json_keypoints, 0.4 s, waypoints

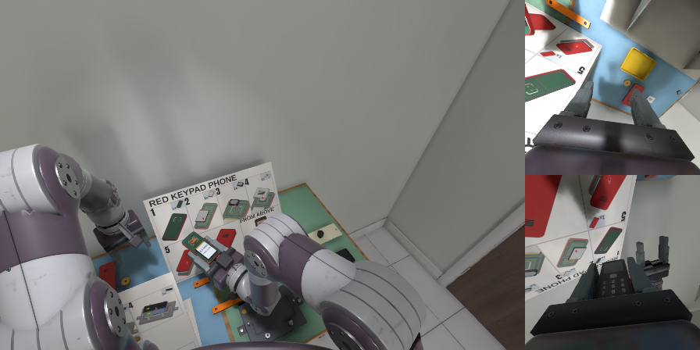R 392 178 187, 59 81 0, -81 59 2, 52. L 378 360 203, 0 2 -100, -68 73 1, 66. Base. Camera 24 2 831, 72 0 -69, 0 -100 0
{"right": {"points": [321.2, 80.6, 187.1, 420.8, 156.6, 185.8, 362.5, 198.9, 187.3]}, "left": {"points": [377.8, 357.4, 322.8, 349.0, 391.2, 203.3, 407.5, 328.0, 202.3]}, "base": [0.0, 0.0, 0.000]}

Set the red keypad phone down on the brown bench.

{"right": {"points": [321.1, 80.5, 187.3, 416.6, 159.5, 186.1, 366.3, 195.9, 187.4]}, "left": {"points": [405.3, 226.5, 355.9, 370.7, 252.0, 235.9, 439.7, 200.5, 235.9]}}
